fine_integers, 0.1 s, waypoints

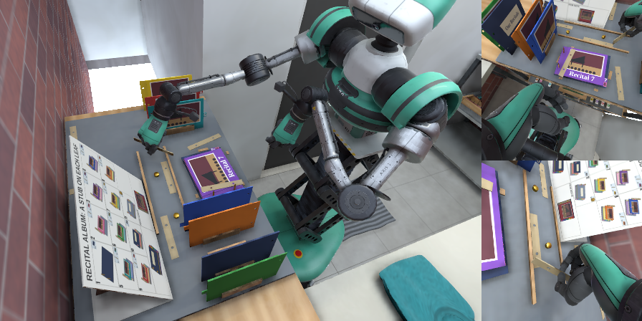R 681 -182 71, 9 -27 -96, 68 72 -14, 0, tips 17 37 106, 19 50 108, 7 45 63, -10 43 56, -22 41 51. L 293 -43 165, -6 -58 -81, -65 -59 47, 12, tips 15 -33 124, 24 -60 125, 6 -60 125, -10 -40 66, -21 -39 60. Base. Camera 748 591 868, -32 -59 -74, -92 37 11
68075,-18227,7122,10674,27403,-3276,0,1748,3738,10584,1936,5036,10758,679,4531,6277,-1044,4269,5600,-2178,4139,5096,29348,-4311,16467,23670,-9081,2098,1210,1524,-3309,12444,2354,-6025,12518,606,-6014,12529,-976,-4016,6584,-2103,-3931,5952,0,0,0

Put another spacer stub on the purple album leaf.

68491,-18218,6188,10591,27339,-3165,0,1849,4453,10200,2059,4405,10355,678,4457,6248,-1019,4258,5606,-2102,4051,5163,29295,-4396,16538,23538,-9134,2240,1325,1445,-3424,12450,2392,-6071,12557,596,-6111,12504,-984,-4033,6539,-2076,-3934,5958,-2,11,-12
